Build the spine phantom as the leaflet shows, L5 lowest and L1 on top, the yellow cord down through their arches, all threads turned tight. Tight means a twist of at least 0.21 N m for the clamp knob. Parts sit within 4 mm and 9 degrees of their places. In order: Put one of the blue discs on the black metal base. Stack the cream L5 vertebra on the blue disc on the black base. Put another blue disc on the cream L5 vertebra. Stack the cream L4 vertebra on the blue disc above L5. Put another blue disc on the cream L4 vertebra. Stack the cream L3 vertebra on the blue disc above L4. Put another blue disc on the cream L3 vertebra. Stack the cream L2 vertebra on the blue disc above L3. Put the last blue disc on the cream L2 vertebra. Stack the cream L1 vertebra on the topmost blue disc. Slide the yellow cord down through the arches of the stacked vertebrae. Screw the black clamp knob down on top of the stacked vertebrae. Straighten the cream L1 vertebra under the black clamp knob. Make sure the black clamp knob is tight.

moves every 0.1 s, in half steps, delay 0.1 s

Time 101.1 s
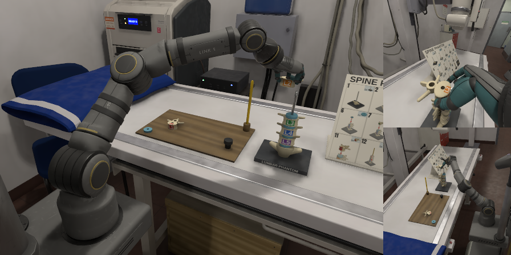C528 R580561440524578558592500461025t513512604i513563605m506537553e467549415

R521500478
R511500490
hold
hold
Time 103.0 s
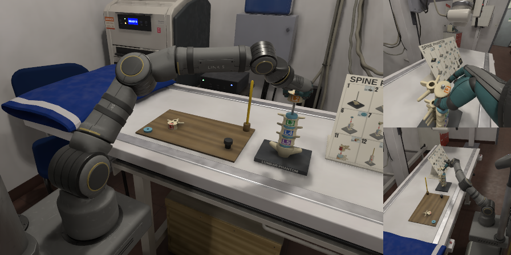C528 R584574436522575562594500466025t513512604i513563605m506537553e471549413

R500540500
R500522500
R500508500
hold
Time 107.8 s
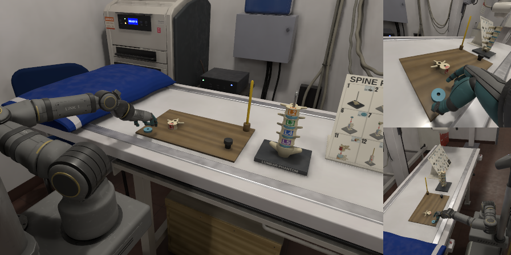C528 R462620481501583556600500498040t513503604i512575606m506537562e383576395

hold
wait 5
R504500500
hold
hold
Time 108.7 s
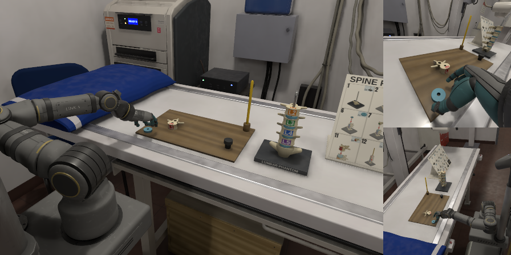C528 R462620481501583556600500498040t513503604i512575606m506537562e383576395

hold
R501506503t500503500i500498500
R501514506
R501522510t500508500i500493500m500500499
R502524511t500501500i501500500m500500501e501510510
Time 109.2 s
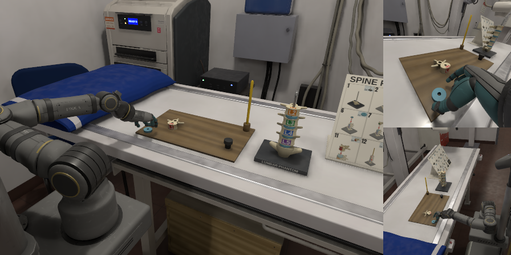C528 R462622482501583556600500498037t513505604i512573606m506537562e383577396

R502518508t500507500i500494500m499500500e502508508
R502512504t500498500i500501500m500500501e501504506
Re501502503
Rt500497500
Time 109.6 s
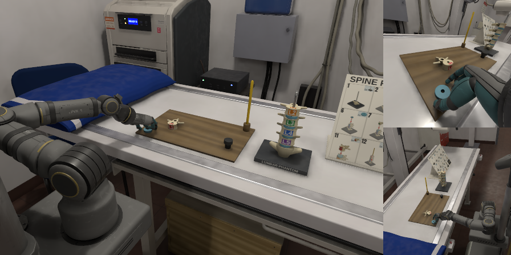C528 R462625483501583556600500499030t513510604i513569606m505537562e383578398

hold
hold
R503500499501498503500t500503500i500498500
R503502499t500509500i500493500
Rt500512500i500489500
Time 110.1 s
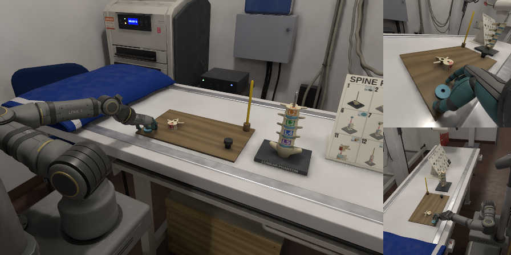C528 R462626483501583556600500499034t513508605i513571606m506537562e383578398

Rt500511500i500488500
Ri500494500
Rt500502499i500495499m500500499
Rt500507498i501490497m500500497
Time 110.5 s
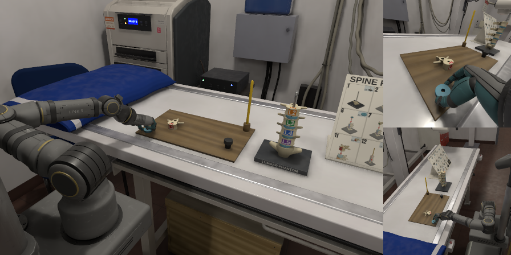C528 R462626483500583556600501499019t513517605i512562606m506537562e384577398

R503494499t501512497i502486496
R504480500t501511498i502491498m500500497
R518464495500502500500t501507499i501496499m500500497
R537450486500504500500t500505499i500497499e507484507
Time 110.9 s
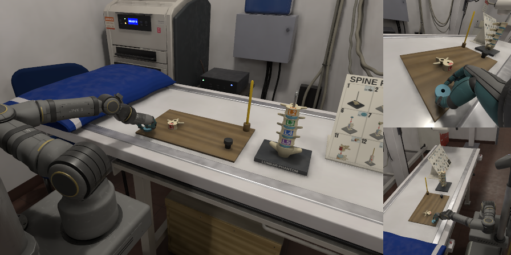C528 R463624483500583556600501499019t513517604i513560605m506537559e384577398

R564444474500508500500m500500497
R585442467500510500500
R600444462500512500500m500500498
R604446460500512500500
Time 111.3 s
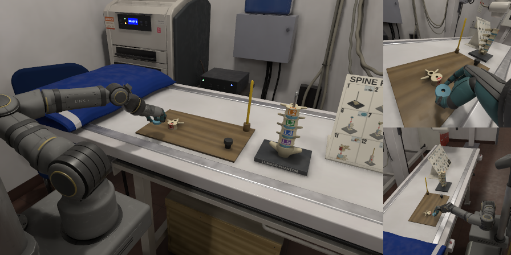C528 R475613478503583556600501494019t513517604i513561605m506537556e387571401

R605448458500512500500
R605448458500512500500
R607448459500514500500e554466539
R606446461501514498500e558470539
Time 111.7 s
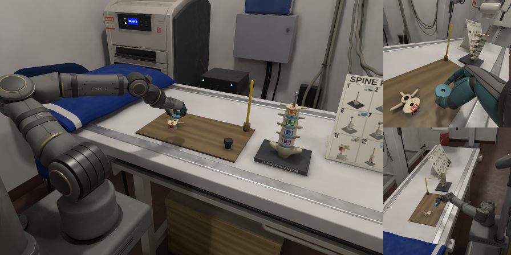C528 R495603471507583556599501486019t513517604i513561605m506537555e396562407

R604446460501512498500e563470535
R604446460500512500500
R605448458500512500500
R605448458500512500500
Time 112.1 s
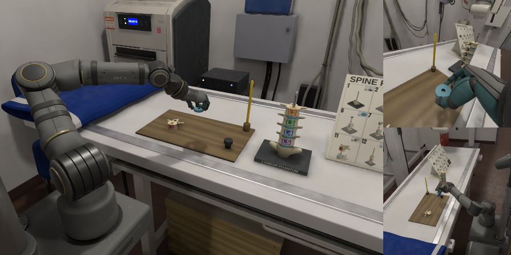C528 R515593463511583555598501478019t513517604i513561605m506537555e408555414

R605446458501512498500
R604446460501512498500
R604446460500514500500
R604448460500514500500i501495500
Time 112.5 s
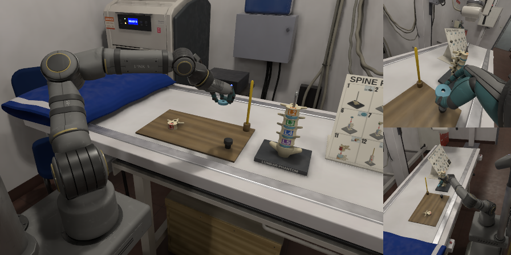C528 R535583455516583554596501471019t513517604i513561605m506537555e423550418

R604448460500512500500t501507499i501493499m500501499e591494513
R604448460501512498500t501508499i501492499e594498508
R604446460501512498500t501507499i501493499m500501498e599502501
R605446458501512498500t501508499i501492499e604506493
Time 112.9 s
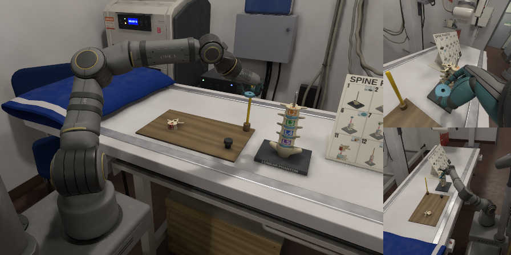C528 R555573448520583552593501463019t513517604i513561605m506538554e441548421

R603450457501512498500t501509498i501491498
R602456459501512498500t501511498i501489498
R593468462501510498500t501512497i501488497
R576484470500508500500t501512498
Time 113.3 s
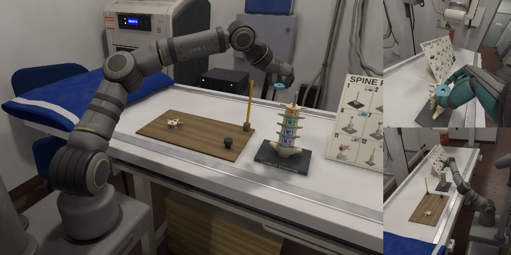C528 R574564440524583551590501456019t513518604i513560605m506538553e462550418

R552496478500506500500t501514497i502486497
R529498488501504498500
R513500494t500512498i501489498
R506500499t500507499i500493499
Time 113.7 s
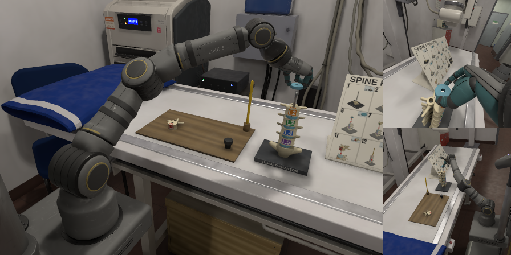C528 R583563436526583550588501453019t513518604i513560605m506538553e474553414

Rt500506499i500494499
Rm500499501
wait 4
R498498499
hold
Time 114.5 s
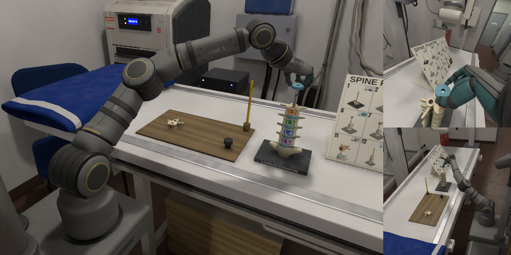C528 R584563436526583550588501453019t513517604i512561605m506537554e474553414

hold
R500500500
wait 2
R502506501499500502500
R502514501
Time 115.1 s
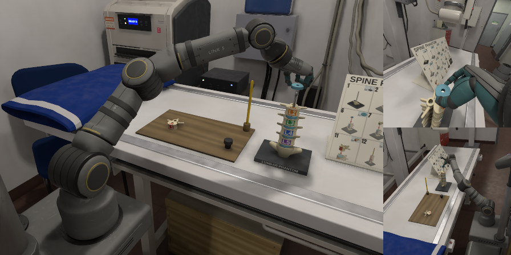C528 R584563436526583550588501453019t513517604i512561605m506537554e474553414

R502518501
R500520500
R500530500
R500544500
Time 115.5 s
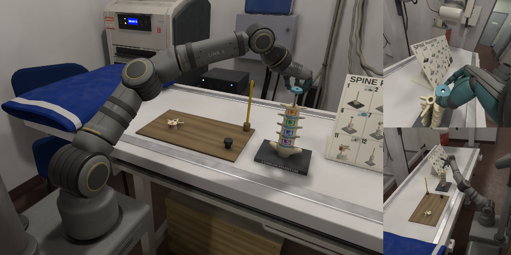C528 R584566436526583550588501452019t513517604i512561605m506537554e474553415

R500554500e487514520
R500556500
R500540500
R500522500
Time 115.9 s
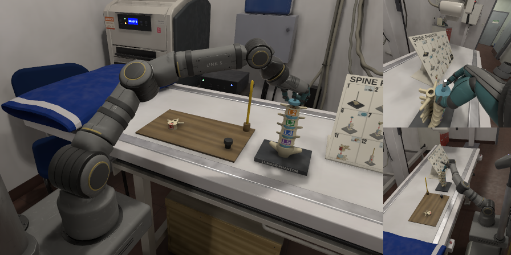C528 R584576436526583550588501453019t513517604i512561605m506537554e471555418

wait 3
Rt500504499i501495499m500500501
Rt500501500i500498500
Rt500499500i500501500m500500499
Rt500499500i500501500m500500499
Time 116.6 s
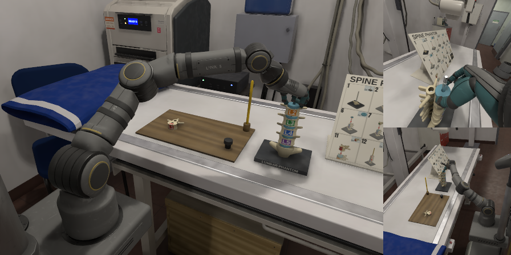C528 R584578436526583550588501453021t513516604i512562606m506537554e471555419

Rt500498500i500502500
Rt500498500i500502500
Rt500494500i500506500m500500502
Rt500489500i500511500m500500505
Rt500491500
Rt500494500m500500505
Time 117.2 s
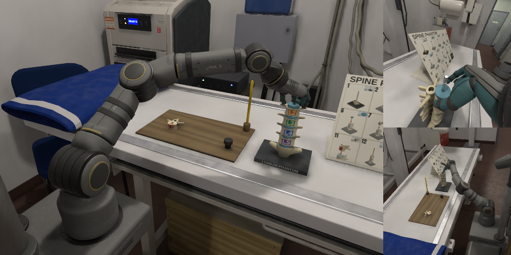C528 R584578436526583550588501453033t513508604i512571606m506537557e471555419

Rm500500504
hold
Rm499500502
R495498490
R486494477
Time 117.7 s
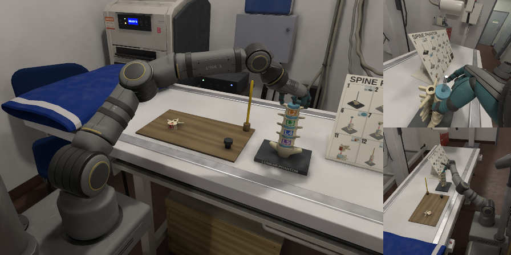C528 R584578436526583550588501453038t512504604i512574605m506537561e471555419

R474488459
R461488454
R444498472
R432512502
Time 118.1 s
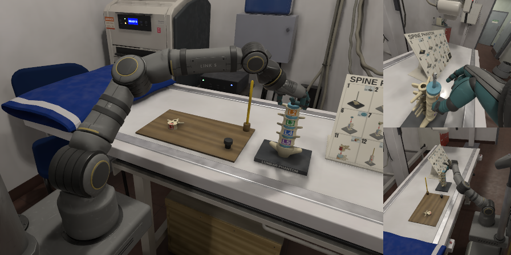C528 R579576430526583550588501453039t513504604i512574605m505537562e466551418

R419524534498498499500e416492520
R410532552498496499500e408504525
R404536562500496500500e402510523
R403538564e405516518
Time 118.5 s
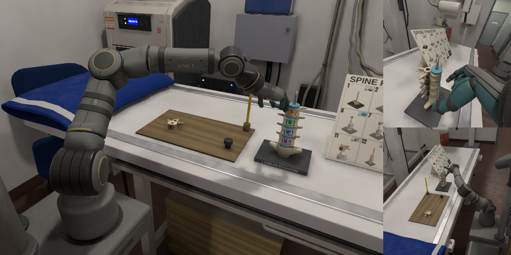C528 R565580434526583550589500454039t513504604i512574605m505537562e450548420

R403538564500496500500e406522514
R403538564
R403536564500496500500
R403538564
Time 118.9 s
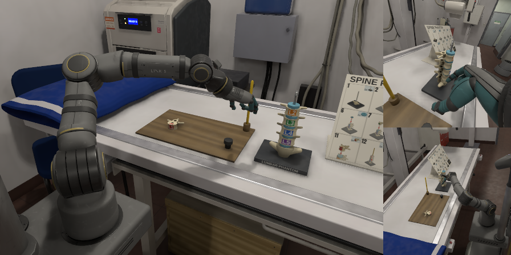C528 R546587446525582551590500456039t513504604i512574605m505537562e432552423

R403538564499496502500
R404538565499496502500
R404538565500496500500e424554492
R405538563502496501500e428558490
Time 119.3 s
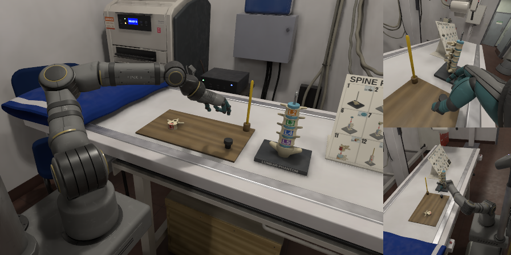C528 R527595458524582551591500457039t513504604i512574605m505537562e415560423

R404538562502496501500
R404538562500496500500
R403538564500496500500
R405538563500496500500
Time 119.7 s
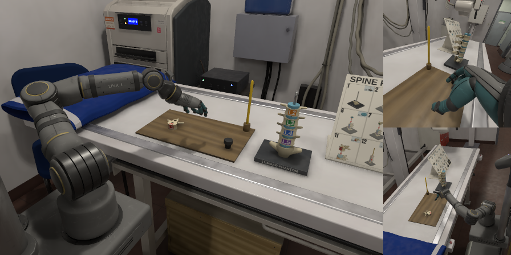C528 R508602470523582552591500460039t513504604i512574605m505537562e402571420

R411542562500496500500
R417546559500496500500e470552483
R438546546e482546491
R463542531
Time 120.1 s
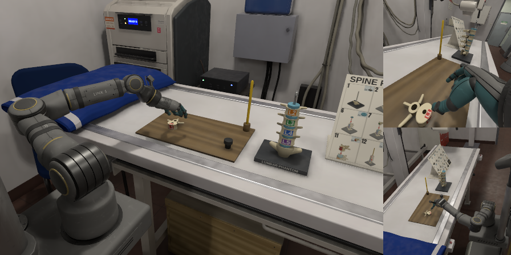C528 R490610482523582553592499462039t513504604i512574605m505537562e394581416

R484530518502498501500
R497516508
R501506503
hold
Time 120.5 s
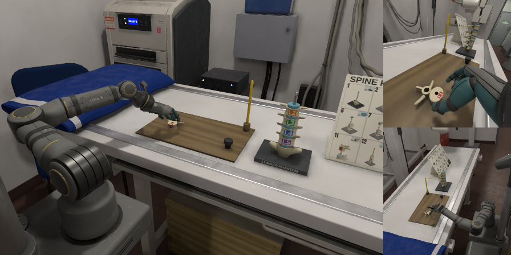C528 R485616486522582553593499462039t513504604i512574605m505537562e393586415

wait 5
R504500498
hold
hold
hold
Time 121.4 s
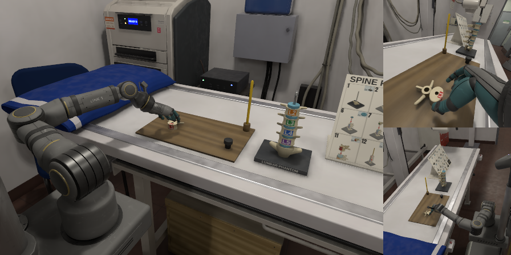C528 R485616486522582554593500463039t513504604i512574605m505537562e393586415

R504510505
R506520509499500502500
R508532514
R508536517
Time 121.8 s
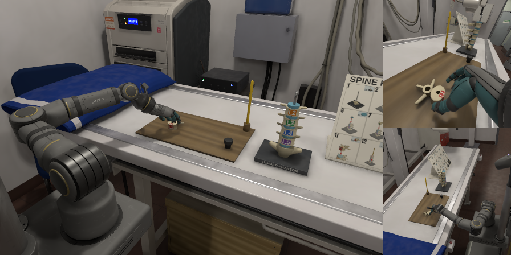C528 R486619487522582553593500463039t513504604i512574605m505537562e393587416

R508530514
R505518508
hold
hold
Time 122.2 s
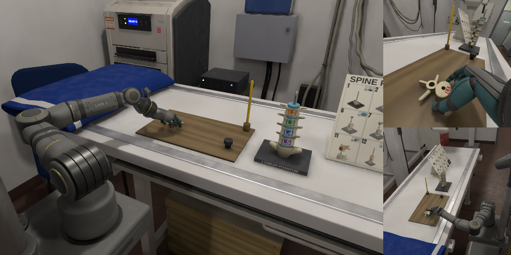C528 R487624489522582553593500463039t513504604i512574605m505537562e395589418

hold
R503502499t500506500i500495500
R501504498502500501500t500512500i500490500
Rt500512500i500489500
Rt500511500i500489500
Rt500501500i500497500
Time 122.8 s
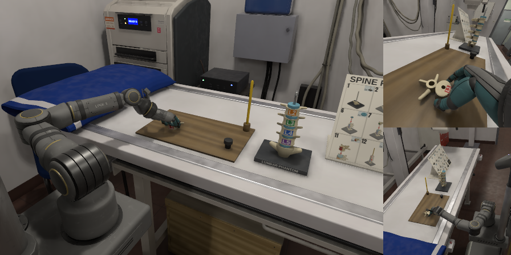C528 R486625489521582554593501463025t513513604i512566606m505537562e395589418

Rt500506499i501492499m501500498
Rt501513498i502486497m501500497
R503492499t501515497i502485497
R503480499t501518496i502483496m500500497
R509456494
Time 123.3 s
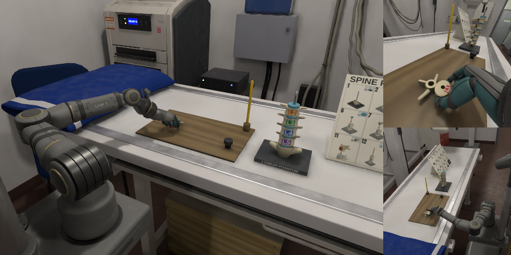C528 R486624489521582554593501463023t513514605i513563605m506537559e395589418

R519432486m500500497e503472499
R533412471501500498500i502483496
R549404457
R557402448m500500498
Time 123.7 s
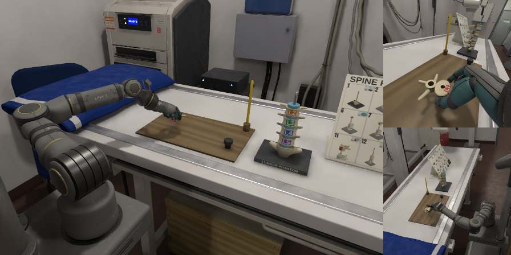C528 R489613487521581554593500463022t512515604i513563605m506537556e395583418

R560402446
R560402446503500499500
R560402446t502517496m500501498e529446502
R562402444
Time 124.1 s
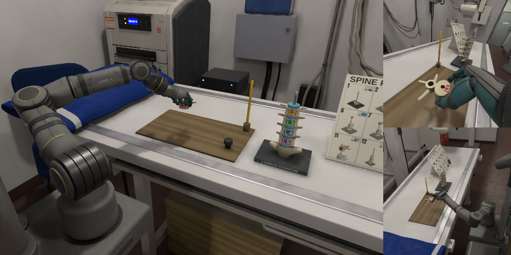C528 R500594477521581555593500463022t512515604i513563605m506537554e400571417

R560402446
R560404446
R559404448501502498500
R554412452
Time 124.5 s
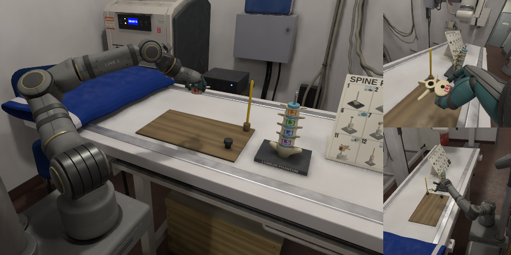C528 R511576467521581555593500463023t513515604i513563605m506538553e407560418

R545426460503500499500
R534448469
R521468482
R513484491
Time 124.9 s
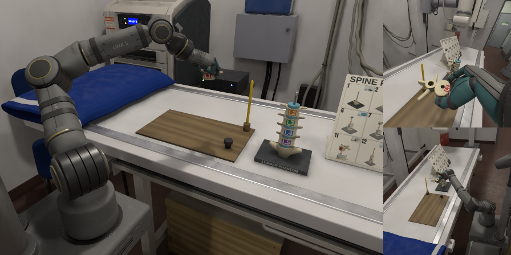C528 R520561459522580556593501463023t513515604i513563605m506538553e415552416

hold
hold
hold
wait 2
B501497500
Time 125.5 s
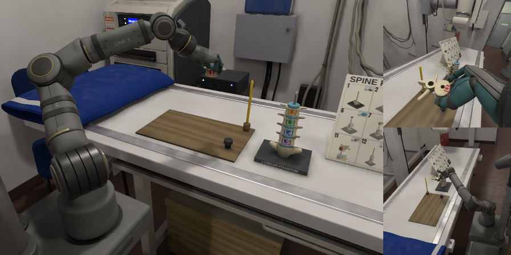C528 R521559458522580556593501463023t513515604i513563605m506538553e416551416

B502488500
B504475500
R507500497 B506462499
B508452499
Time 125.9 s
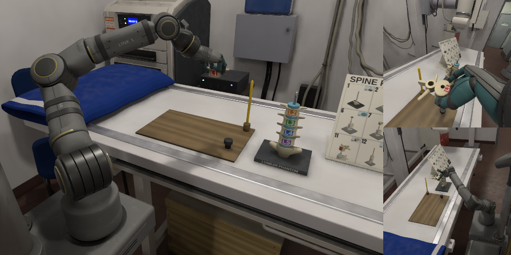C528 R526559456522580556593500463023t513515604i513563605m506538553e421551414

B510444500
Rt503517497i501483496 B511440500
B511438499
B510439499
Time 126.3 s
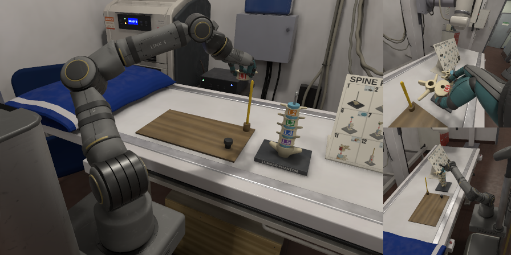C528 R549559448522580556593501463023t513515604i513563605m506538553e443551407

B509443499
B508450500
B507460500
B505472500
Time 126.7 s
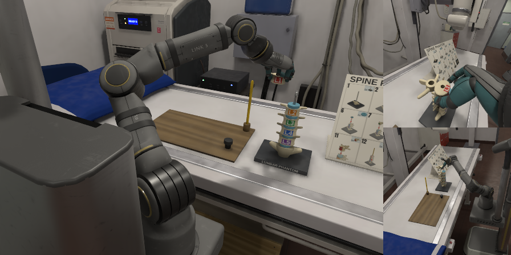C528 R573559440522580556593501462023t515515604i512563605m506538553e467551399

Rt500517496 B503485500
hold
hold
hold
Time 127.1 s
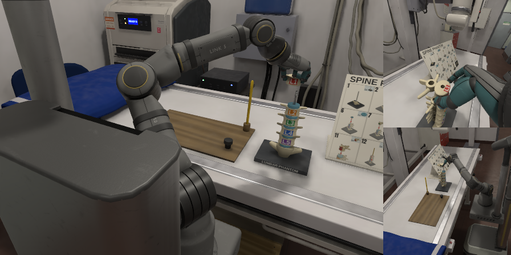C528 R580559437522580556593501463023t514515604i512563605m506538553e475551396

hold
Rt499517496
hold
hold
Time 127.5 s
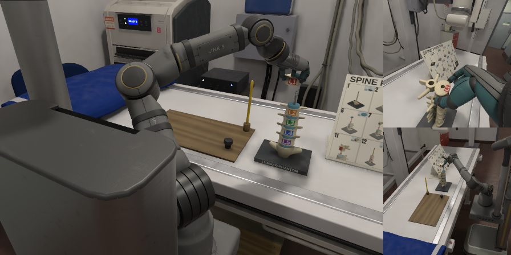C528 R580559438522580556593500462023t514515604i512563605m506538553e475551396

R507502497
R512506496
R516510494
R516510494
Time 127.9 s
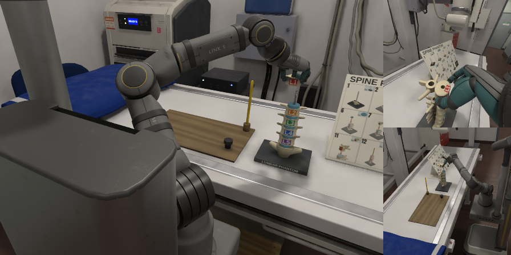C528 R581560437522580556593500462023t512515604i512563605m506538553e475550396

R513508494
hold
hold
R503500499
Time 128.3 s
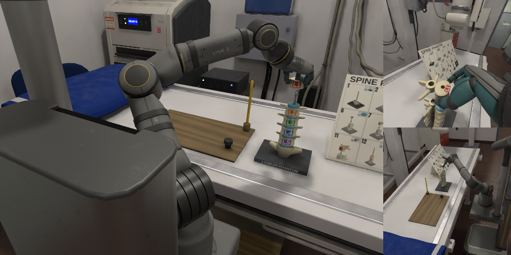C528 R583561436522580556593501462023t512515604i512563605m506538553e476550396

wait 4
R504500498503500499500
R507502497506498499500
R508504495
R507506497
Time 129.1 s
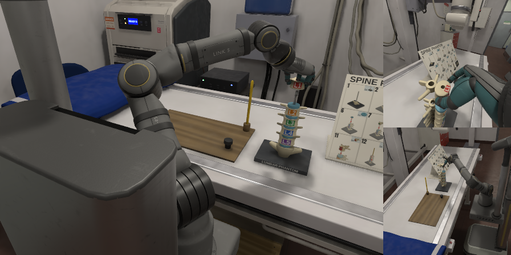C528 R584561436522578558593501463023t512515604i512563605m506538553e476549396

R504508498
R501510498
R500510500
R502508501
